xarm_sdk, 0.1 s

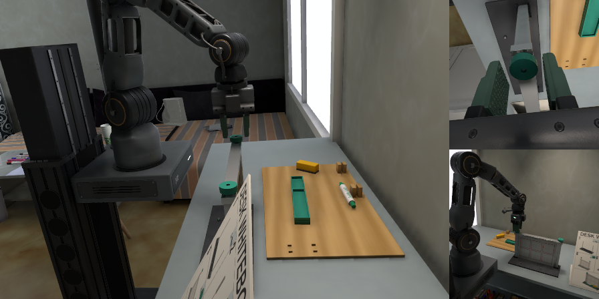R 369 -133 224, 0 0 -100, 100 6 0, 40. Base. Camera 444 -902 446, -13 94 -33, 99 11 -9
arm.set_servo_cartesian([369.1, -133.4, 223.7, 180.0, 0.2, 93.5])
arm.set_gripper_position(359)
base.move(0.0, 0.0, 0.0)

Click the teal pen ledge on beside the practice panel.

arm.set_servo_cartesian([391.2, -127.9, 241.7, 180.1, 0.1, 93.3])
arm.set_gripper_position(323)
